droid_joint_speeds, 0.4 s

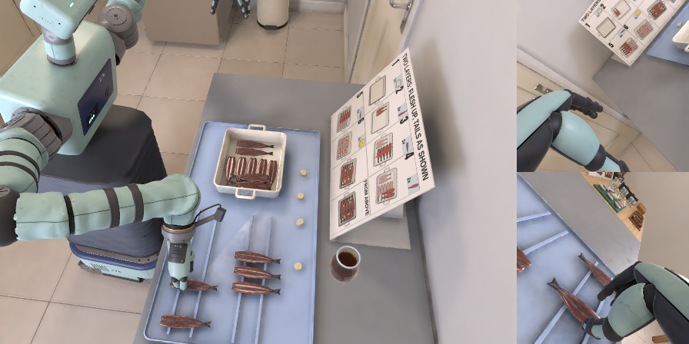R joints 131 83 -123 109 -135 111 -84, 515 -407 48, 1 0 -100, 6 -100 0, 16, tips 12 19 104, 13 60 105, 5 36 62. L joints 90 112 -39 126 131 -97 75, 434 322 225, 0 0 -100, -100 0 0, 81, tips 13 10 103, 18 -89 104, 3 -90 105. Torso joints 140. Base. Camera 725 -654 827, -12 58 -81, 98 20 0

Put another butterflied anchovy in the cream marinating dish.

[-0.02, 0.00, 0.00, 0.00, 0.00, -0.01, 0.01, 0.80, 0.000, 0.000, 0.000, 0.000, 0.000, 0.000, 0.000, 0.000, 0.000, 0.00, 0.00, 0.00, 0.00, 0.00, 0.00, 0.00, 0.00, 0.000, 0.000, 0.000, 0.000, 0.000, 0.000, 0.000, 0.000, 0.000, 0.000, 0.000, 0.000, 0.000]
